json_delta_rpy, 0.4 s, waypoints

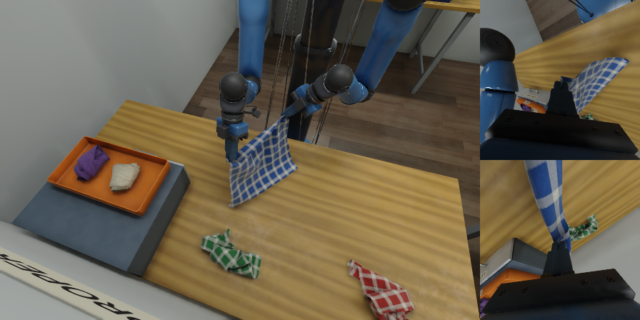R 531 -140 247, 43 7 -90, 37 89 25, 2. L 299 -18 247, 6 -59 -81, 49 72 -49, 2. Base. Camera 909 60 885, -49 -22 -84, -35 94 -4

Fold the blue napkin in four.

{"right": {"position": {"x": 0.1, "y": -0.1, "z": 3.7}, "rotation": {"roll": 0.3, "pitch": -0.4, "yaw": 0.0}, "grip": 0.03}, "left": {"position": {"x": -0.4, "y": -0.3, "z": 3.3}, "rotation": {"roll": -1.7, "pitch": 0.6, "yaw": -0.5}, "grip": 0.03}, "base": {"forward": 0.0, "left": -0.1, "turn_left": 0.0}}
